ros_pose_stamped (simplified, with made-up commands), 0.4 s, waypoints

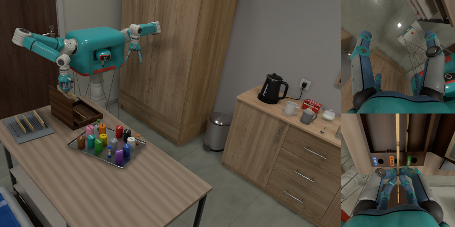R 276 -434 128, 3 0 -100, -71 -71 -2, 2, tips 0 -8 122, 8 0 122, 0 8 122, -8 0 122. L 418 32 309, 0 0 -100, 0 -100 0, 126, tips 0 73 123, 73 0 123, 0 -73 123, -73 0 123. Base. Camera 1879 -1309 1071, -53 67 -51, 73 67 12
right_pose: {position: {x: 0.2757, y: -0.4338, z: 0.1277}, orientation: {x: -0.924, y: 0.382, z: -0.013, w: 0.006}}
right_gripper: {position: 0.0024}
right_thumb: {thumb_x: 0.0000, thumb_y: -0.0076, thumb_z: 0.1217}
right_index: {index_x: 0.0080, index_y: 0.0000, index_z: 0.1223}
right_middle: {middle_x: 0.0000, middle_y: 0.0082, middle_z: 0.1223}
right_ring: {ring_x: -0.0078, ring_y: 0.0000, ring_z: 0.1224}
left_pose: {position: {x: 0.4179, y: 0.0315, z: 0.3086}, orientation: {x: 1.000, y: 0.000, z: -0.001, w: 0.000}}
left_gripper: {position: 0.1261}
left_thumb: {thumb_x: 0.0000, thumb_y: 0.0727, thumb_z: 0.1231}
left_index: {index_x: 0.0728, index_y: 0.0000, index_z: 0.1231}
left_middle: {middle_x: 0.0000, middle_y: -0.0728, middle_z: 0.1231}
left_ring: {ring_x: -0.0728, ring_y: 0.0000, ring_z: 0.1231}
base: {forward: 0.0000, left: 0.0000, turn_left: 0.000}

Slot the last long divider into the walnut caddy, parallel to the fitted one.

right_pose: {position: {x: 0.3915, y: -0.4012, z: 0.1145}, orientation: {x: -0.928, y: 0.371, z: -0.015, w: 0.007}}
right_gripper: {position: 0.0000}
right_thumb: {thumb_x: 0.0000, thumb_y: 0.0108, thumb_z: 0.1092}
right_index: {index_x: -0.0200, index_y: 0.0000, index_z: 0.0997}
right_middle: {middle_x: 0.0000, middle_y: -0.0202, middle_z: 0.0996}
right_ring: {ring_x: 0.0203, ring_y: 0.0000, ring_z: 0.0997}
left_pose: {position: {x: 0.4180, y: 0.0315, z: 0.3087}, orientation: {x: 1.000, y: 0.000, z: -0.001, w: 0.000}}
base: {forward: -0.0001, left: 0.0000, turn_left: 0.000}
